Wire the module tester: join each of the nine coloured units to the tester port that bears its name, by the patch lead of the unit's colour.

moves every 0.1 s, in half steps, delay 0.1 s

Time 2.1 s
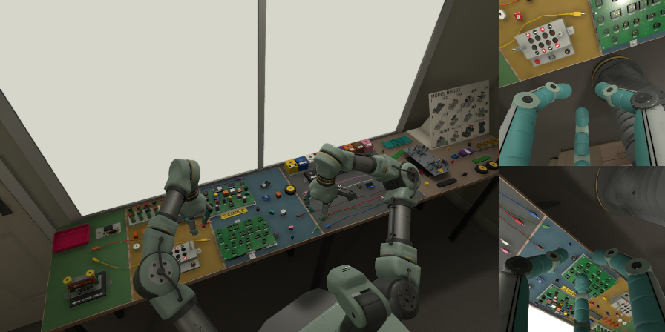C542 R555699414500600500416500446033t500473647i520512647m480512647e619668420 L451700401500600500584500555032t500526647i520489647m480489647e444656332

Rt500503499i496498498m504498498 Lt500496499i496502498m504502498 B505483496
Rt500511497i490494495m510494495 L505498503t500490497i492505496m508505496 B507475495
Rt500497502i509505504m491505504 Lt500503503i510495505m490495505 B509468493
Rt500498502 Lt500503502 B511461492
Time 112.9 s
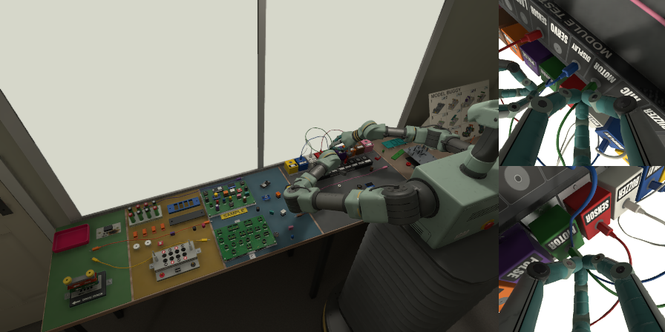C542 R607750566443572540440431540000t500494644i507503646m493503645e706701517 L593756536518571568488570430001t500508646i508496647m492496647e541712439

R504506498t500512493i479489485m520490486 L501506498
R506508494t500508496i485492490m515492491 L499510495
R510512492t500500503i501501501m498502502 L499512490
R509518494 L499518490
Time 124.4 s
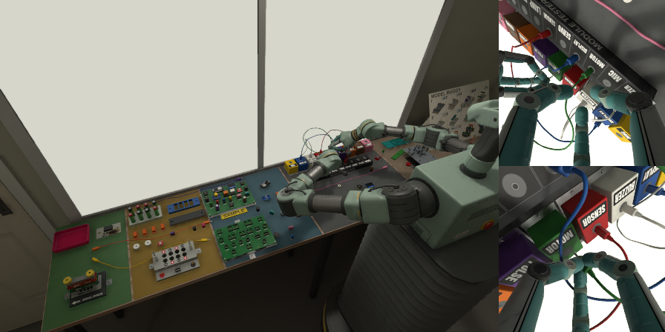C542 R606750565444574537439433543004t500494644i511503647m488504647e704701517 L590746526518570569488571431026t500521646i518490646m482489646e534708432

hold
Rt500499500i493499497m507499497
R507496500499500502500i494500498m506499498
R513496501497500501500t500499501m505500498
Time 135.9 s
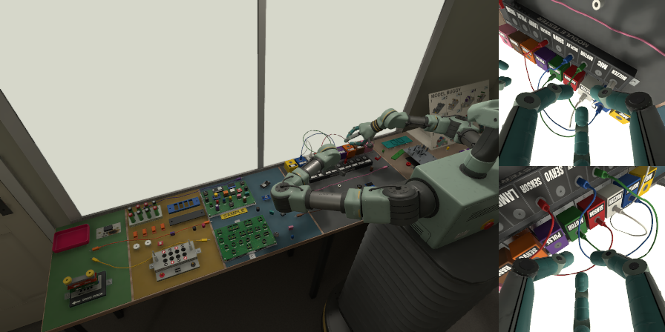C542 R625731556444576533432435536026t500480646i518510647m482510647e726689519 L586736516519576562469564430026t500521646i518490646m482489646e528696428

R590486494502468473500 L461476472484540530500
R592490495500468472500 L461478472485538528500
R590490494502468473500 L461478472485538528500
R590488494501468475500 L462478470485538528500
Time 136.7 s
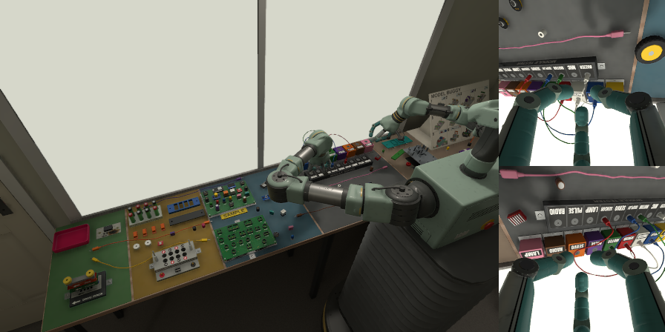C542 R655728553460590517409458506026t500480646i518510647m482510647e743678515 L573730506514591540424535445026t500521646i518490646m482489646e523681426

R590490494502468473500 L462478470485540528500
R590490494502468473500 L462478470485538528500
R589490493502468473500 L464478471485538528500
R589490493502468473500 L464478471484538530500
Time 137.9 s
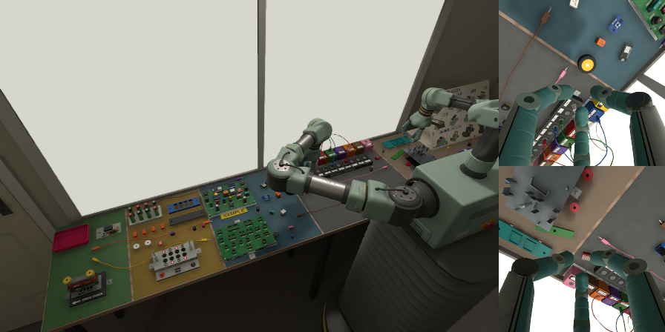C542 R699725551496600509411501454026t500480646i518510647m482510647e761669507 L553721493484597516402483504026t500521646i518490646m482489646e522667426

R580492492503472476500 L465480472486536527500
R568492492502476480500 L467484473487534525500
R551494493502482485500 L473486479490526520500
R535494496500486488500 L480490483493518515500
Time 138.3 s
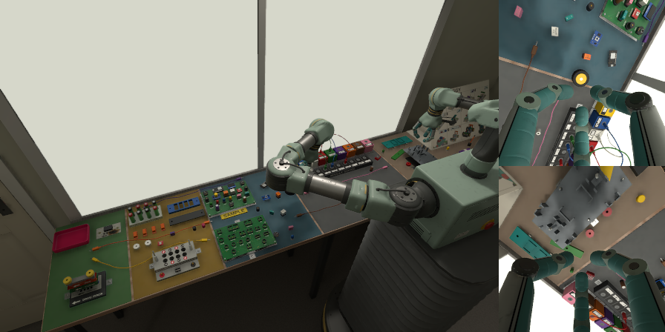C542 R713724550508599511421513440026t500480646i518510647m482510647e766668503 L547718488472595513408469526026t500521646i518490646m482489646e522665424

R521496496 L490492489495510509500
hold
hold
hold
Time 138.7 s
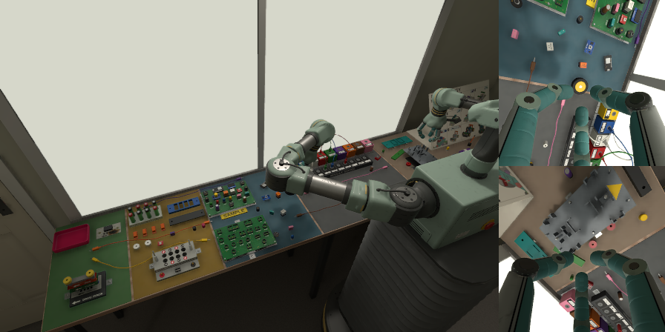C542 R718723549513599511425517436026t500480646i518510647m482510647e768668501 L544717486467593512413464535026t500521646i518490646m482489646e521664423

hold
B500501500
B500504500
B500510500
B500516500
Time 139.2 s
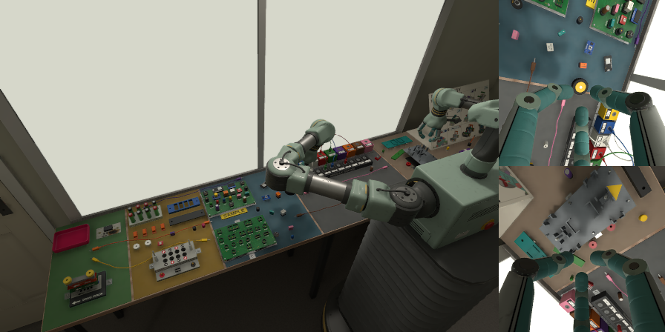C542 R718723549513599511425517436026t500480646i518510647m482510647e767668501 L544717486466593512413464535026t500521646i518490646m482489646e521664423

B500521500
B501526500
B501531500
B501537500
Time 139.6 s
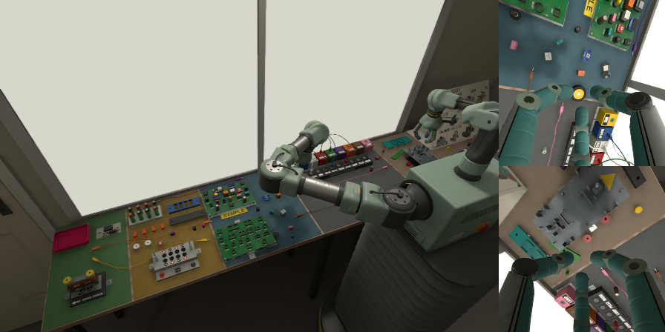C542 R711723547513599511425517436026t500480646i518510647m482510647e760668499 L537717483466593512413464535026t500521646i518490646m482489646e514664420

B500541500
B500546499
B500550499
B501554500
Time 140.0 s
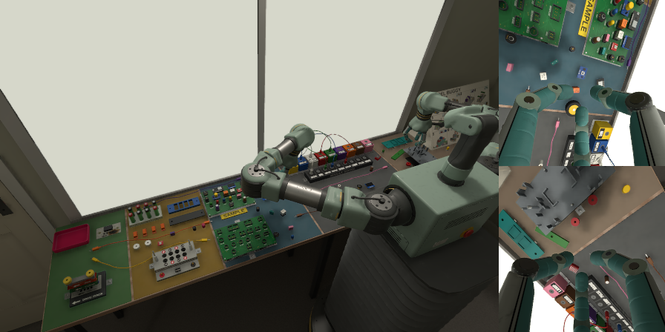C542 R696723541513599511425517436026t500480646i518510647m482510647e745668493 L522717478466593512413464535026t500521646i518490646m482489646e499664415

B501558500
B501562500
B500565500
B500568500
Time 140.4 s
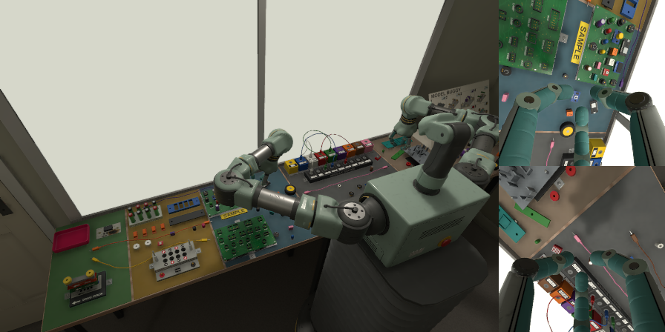C542 R675723533513599511425517436026t500480646i518510647m482510647e724668485 L501717471466593512413464535026t500521646i518490646m482489646e477664408

B501570500
B501573499
B501574500
B501576500
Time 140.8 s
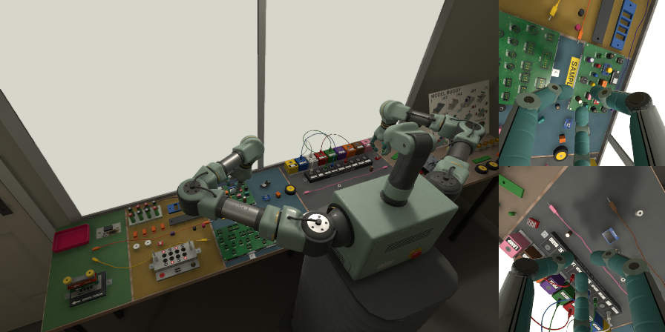C542 R648723524513599511425517436026t500480646i518510647m482510647e698668475 L475717461466593512413464535026t500521646i518490646m482489646e451664398

B501577500
B501578499
L499498497 B501578499
B501578500
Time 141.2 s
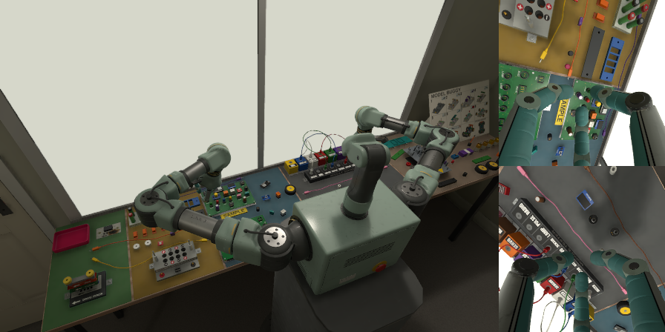C542 R619723513513599511425517436026t500480646i518510647m482510647e669668465 L446717451466593512413464535026t500521646i518490646m482489646e422664388

B501578500
B501577500
B501576500
B500574500
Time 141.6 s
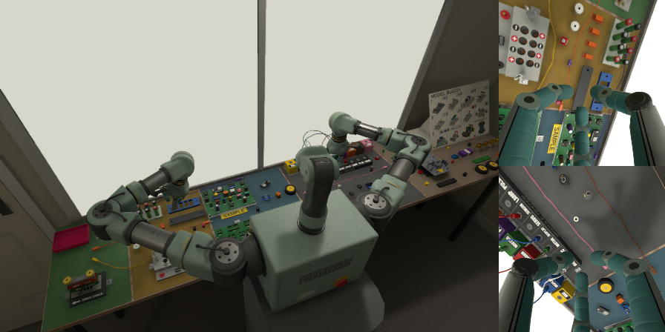C542 R590723503513599511425517436026t500480646i518510647m482510647e640668454 L416717440467593512413464535026t500521646i518490646m482489646e393664378

B500572499
B501569499
B501567500
B501564500
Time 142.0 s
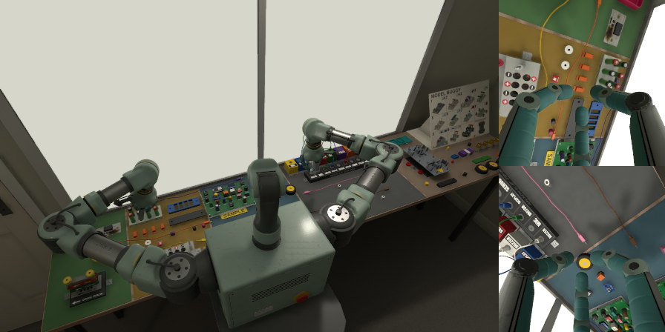C542 R563723492513599511425517436026t500480646i518510647m482510647e613668444 L389717430467593512413464535026t500521646i518490646m482489646e366664368

B500561500
B501557500
B501553500
B501548499
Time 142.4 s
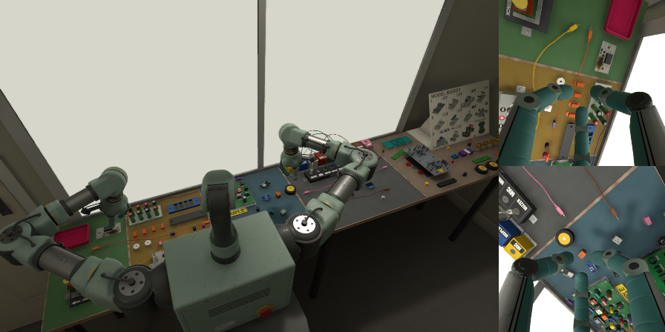C542 R539723484513599511425517436026t500480646i518510647m482510647e589668436 L366717422467594512413465535026t500521646i518490646m482489646e343664359

B500544499
B500540500
B500535500
B500530500
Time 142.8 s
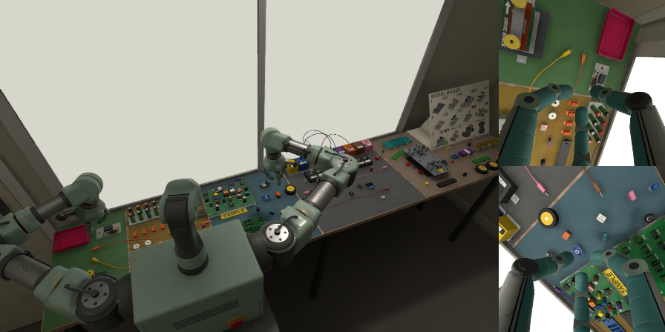C542 R523723478513599511425517436026t500480646i518510647m482510647e572668429 L349717416467593512413465535026t500521646i518490646m482489646e325664353

B500524500
B501519500
B501514500
B500509500
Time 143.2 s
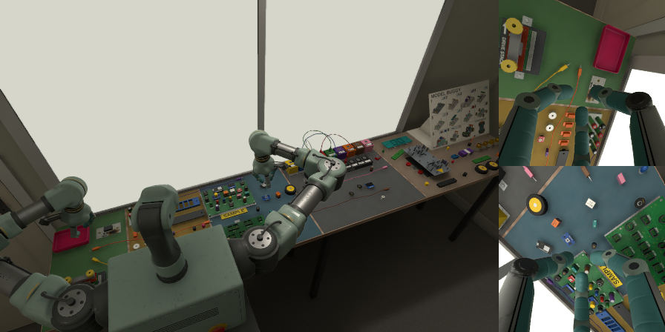C542 R513723474513599511425517436026t500480646i518510647m482510647e563668426 L339717412467594512413465535026t500521646i518490646m482489646e316664350

hold
hold
hold
hold
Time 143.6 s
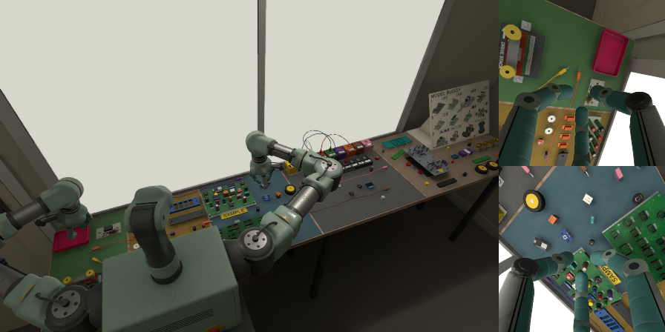C542 R511723474513599511425517436026t500480646i518510647m482510647e560668425 L337717412467593512413465535026t500521646i518490646m482489646e313664349

hold
hold
hold
hold
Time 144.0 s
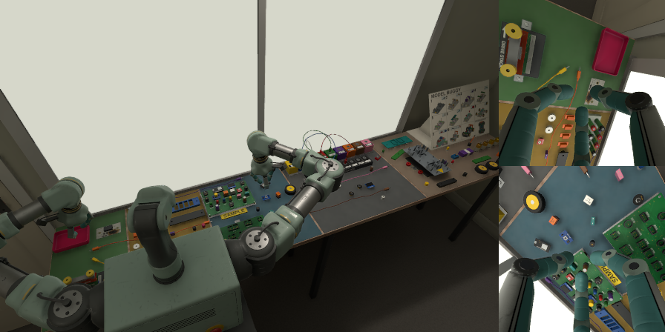C542 R511723474513599511425517436026t500480646i518510647m482510647e560668425 L337717412466593512413464535026t500521646i518490646m482489646e314664349

hold
hold
L502510497502500501500
L503524495502500504500
L507548492503500507500
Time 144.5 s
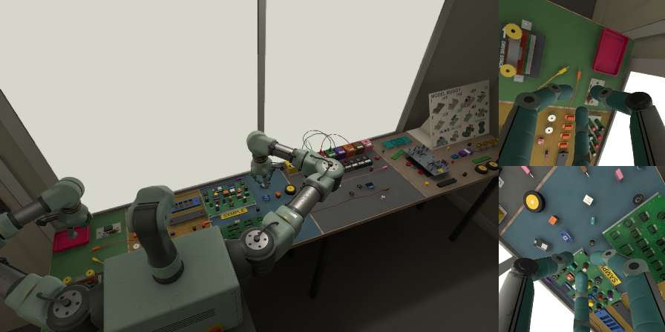C542 R511723474513599511425517436026t500480646i518510647m482510647e560668425 L337717412466593512414464535026t500521646i518490646m482489646e314664349

L511570490504500509500
L516592489505500510500
L518610485506502513500
L519618484508502514500
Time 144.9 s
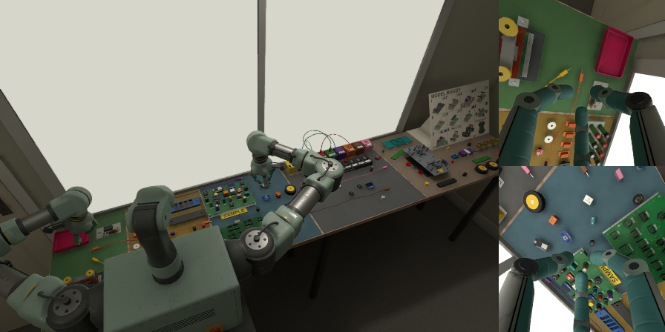C542 R511723474513599511425517436026t500480646i518510647m482510647e560668425 L338727411462592514415460534026t500521646i518490646m482489646e314670350

L519620484508502514500
L518612485508500514500
L516598489506500513500
L513576489505500510500
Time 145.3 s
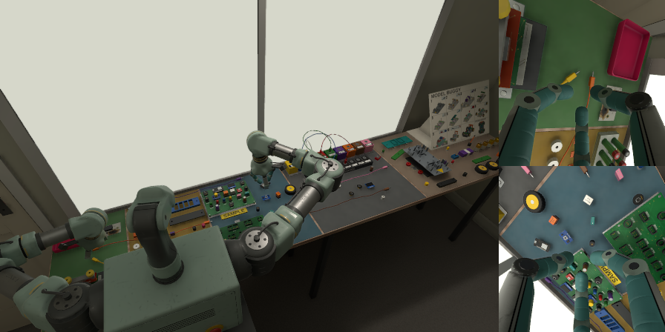C542 R511723474513599511425517436026t500480646i518510647m482510647e560668425 L341747409455588518419452533026t500521646i518490646m482489646e316683353

L510552492
L506530494502502504500
L502512497
hold
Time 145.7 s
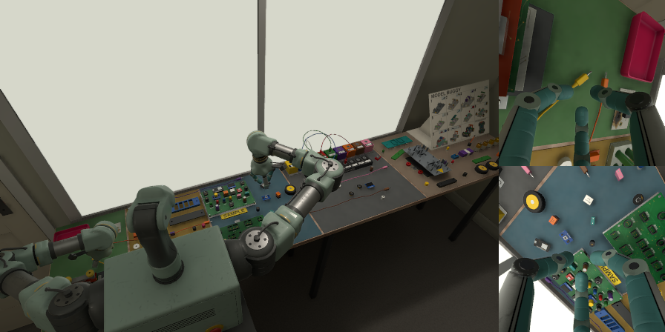C542 R511723474513599511425517436026t500480646i518510647m482510647e560668425 L343757408451585520421447532026t500521646i518490646m482489646e318690354

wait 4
L498496496
hold
hold
hold
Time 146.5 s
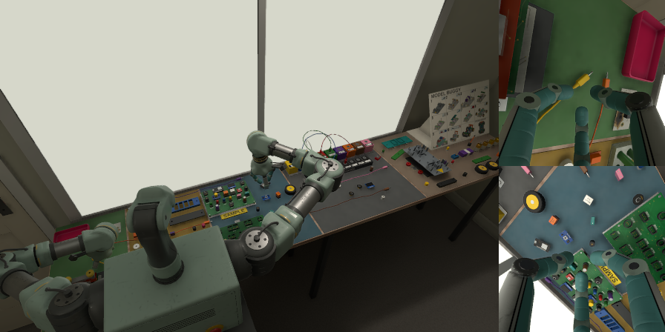C542 R511723474513599511425517436026t500480646i518510647m482510647e560668425 L343758408451585520422447533026t500521646i518490646m482489646e318691354

L496502500502498504500
L489508503505498508500
L480518506508498514500
L473524509509498520500
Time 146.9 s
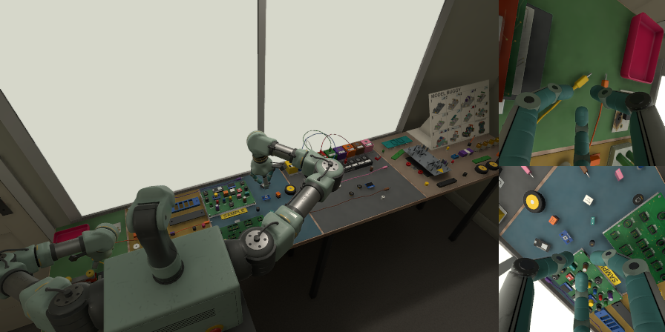C542 R511723474513599511425517436026t500480646i518510647m482510647e560668425 L342759408449583521423445531026t500521646i518490646m482489646e318691354

L473530509509498520500
L477530507507500516500
L482530506504500512500
L489528503
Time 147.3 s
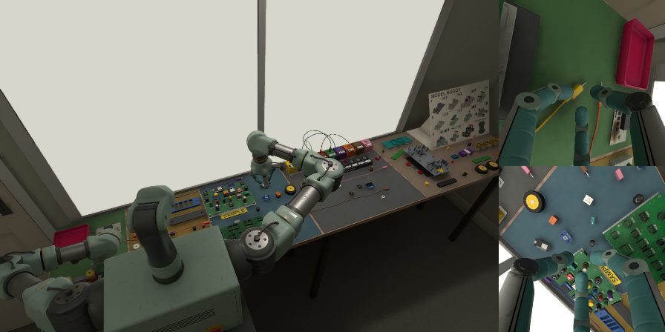C542 R511723474513599511425517436026t500480646i518510647m482510647e560668425 L337764410441577524429436528026t500521646i518490646m482489646e320695355

L495526501
L497524498
L498516499
L498508499
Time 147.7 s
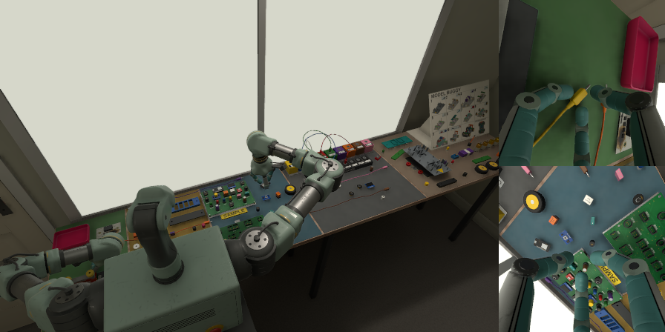C542 R511723474513599511425517436026t500480646i518510647m482510647e560668425 L336768411439575525430434528025t500521646i518490646m482490646e321698355

L499504497
Lm499499501
Li500497501
Lt500492500i493502501m506502501
Lt500499500i498499500m501499500
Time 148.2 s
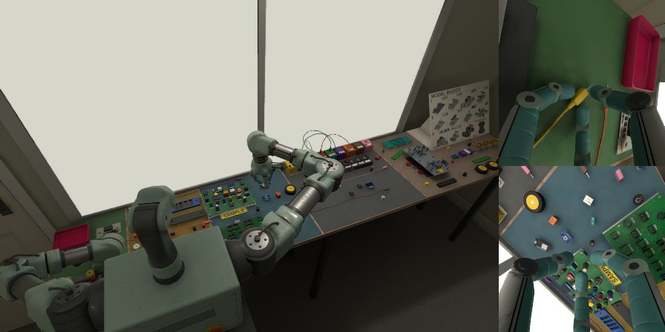C542 R511723474513599511425517436026t500480646i518510647m482510647e560668425 L336768411439575525430434528024t500521646i518492646m483491646e321699355

L498504496t500494498i492502497m507503497
Lt500489495i486506493m514506493
Lt500485494i482508491m517509491
Lt500489495i485507492
